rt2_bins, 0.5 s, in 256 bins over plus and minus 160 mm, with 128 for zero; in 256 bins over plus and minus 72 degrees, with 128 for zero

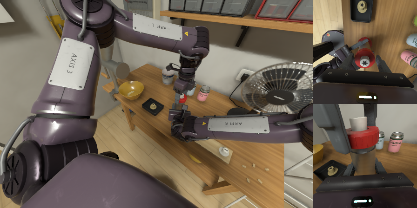R 551 158 105, 88 39 -26, 40 -91 -1, 51. L 535 152 191, 0 0 -100, 99 -14 0, 68. Base. Camera 124 45 570, 58 37 -73, 54 -84 0

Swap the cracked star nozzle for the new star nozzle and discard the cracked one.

0 128 128 128 128 128 128 165 128 127 128 128 128 233 97 128 128 128
